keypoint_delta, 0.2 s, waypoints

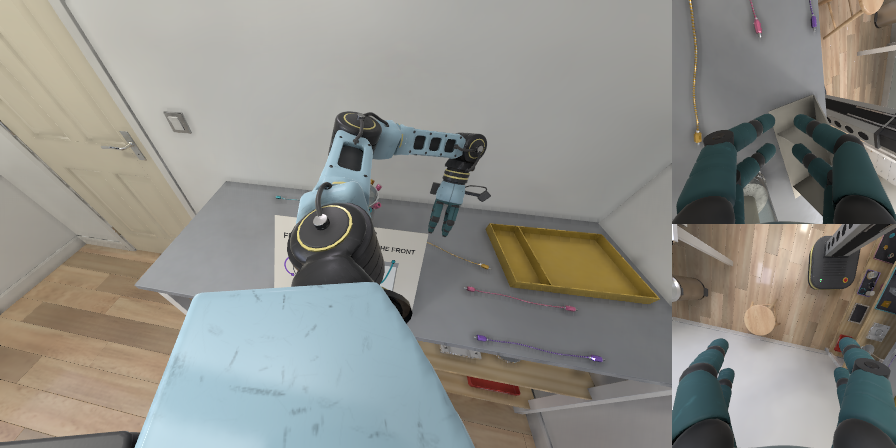R 311 157 -546, 0 100 0, -7 0 100, 112, tips 19 -66 131, 19 66 131, -19 66 131, -19 -66 131. L 292 470 435, -13 91 -39, -38 -41 -83, 18, tips 19 18 131, 19 -17 131, -19 -17 131, -19 17 131. Base. Head 86 46. Camera 671, 0 72 69, 100 0 0

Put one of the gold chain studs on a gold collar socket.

R500500500 L478529556509517525518508534t500500500i500500500m500500500r500500500 B500500500 E499500
